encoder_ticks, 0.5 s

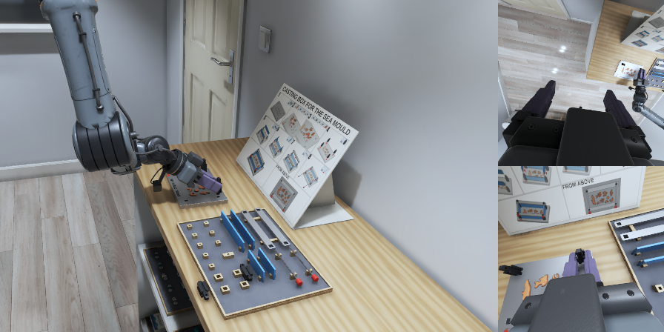R joints 7 25 -80 89 60 -38 34, 398 -115 53, 82 -5 -58, -6 -100 0, 16. L joints 153 49 -142 106 -83 35 131, 440 374 555, 0 0 -100, 0 -100 0, 94. Torso joints 726. Base. Camera -6 -1152 665, 39 81 -44, 91 -40 8
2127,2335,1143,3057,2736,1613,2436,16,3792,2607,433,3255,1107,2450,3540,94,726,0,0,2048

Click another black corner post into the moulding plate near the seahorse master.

2124,2328,1145,3032,2725,1626,2453,0,3792,2607,433,3255,1107,2450,3540,94,726,0,0,2048
